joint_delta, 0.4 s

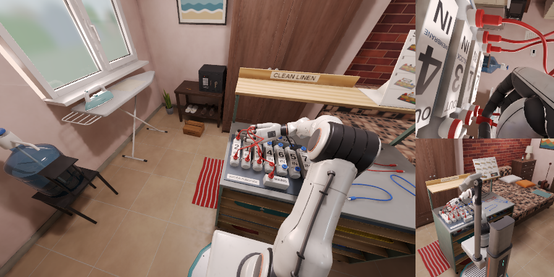R joints 15 39 86 32 104 134, 702 83 961, 59 61 -52, -70 72 5, 0, tips 23 52 154, 26 80 157, 9 64 89, -14 61 79, -31 59 72. Torso joints 470. Base. Head 14 43. Camera 22 176 1541, 71 17 -69, 23 -97 0

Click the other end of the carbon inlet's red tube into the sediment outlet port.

R501505499499496498501t504516492i504483491m500500500r500500500l501500500
